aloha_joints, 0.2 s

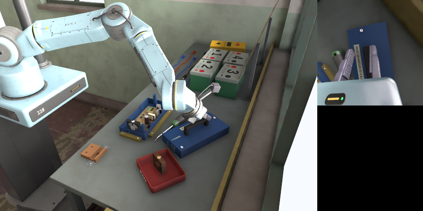R joints 149 -77 124 76 88 87 40, 744 162 80, 35 61 -71, 87 -50 0, 34. Torso joints 580. Camera 916 -495 582, -39 73 -56, 89 45 -4
[2.595, -1.349, 2.171, 1.331, 1.541, 1.525, 0.703, 0.48, 0.580]

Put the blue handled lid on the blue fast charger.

[2.595, -1.374, 2.179, 1.326, 1.569, 1.513, 0.691, 0.48, 0.580]
